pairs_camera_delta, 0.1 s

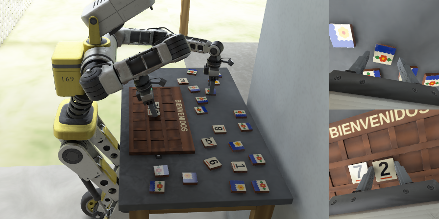R -45 4 1591, 31 77 55, 9 56 -83, 50. L 231 -111 1800, -4 84 55, -4 55 -84, 70. Base. Camera 1740, 4 -84 -55

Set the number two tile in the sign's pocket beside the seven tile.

R: position x=+0 y=+6 z=+4 grip=-9 | L: position x=-1 y=+10 z=+7 | base forward=+0 left=+0 turn_left=+0.0
